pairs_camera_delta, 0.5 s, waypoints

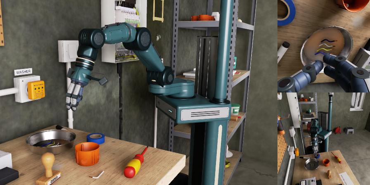R -209 44 867, -25 96 -7, -11 -10 -99, 0, tips 0 -8 121, 10 6 122, -10 6 122. Camera 352, 1 -98 -20

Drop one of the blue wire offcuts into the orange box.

position x=-77 y=+77 z=-2 rotation rx=-4.0 ry=+4.1 rz=+3.3 grip=+4 thumb thumb_x=+0 thumb_y=-2 thumb_z=+1 index index_x=+0 index_y=+3 index_z=+1 middle middle_x=+0 middle_y=+3 middle_z=+1
